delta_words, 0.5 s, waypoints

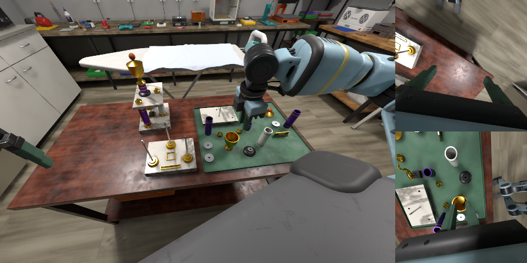R 166 339 331, 9 100 2, 19 0 -98, 21. L -386 261 111, 0 100 0, -90 0 -44, 110. Base. Head -26 49. Camera 507, 0 76 65, 100 0 0

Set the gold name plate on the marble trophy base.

R right 186 down 24 away 58 tipaway 1 cw 1 tipright 5 L right 0 B500500500
